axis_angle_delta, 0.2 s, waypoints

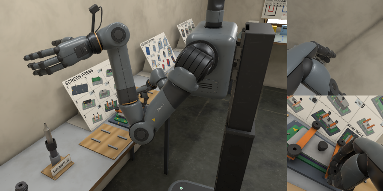R 413 -120 868, 0 2 -100, 97 -23 -1, 16, tips 16 30 124, 25 63 124, 6 63 125, -14 43 56. L 482 432 1347, 98 6 -17, 9 -98 16, 96, tips 17 13 122, 29 -106 123, 6 -107 125, -18 -107 121. Base. Camera -34 919 1545, 34 -81 -48, -93 -37 -3

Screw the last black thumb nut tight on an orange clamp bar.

right position: 0.1 -0.1 -0.1; rotation: -0.03 0.01 -1.00 29.6; gripper: 0.1; thumb: 0.3 2.7 -1.0; index: -0.1 -1.1 -0.4; middle: 0.0 -1.4 -0.6; ring: 0.0 0.0 0.0
left position: 0.1 -0.1 0.0
base: 0.0 0.0 0.0
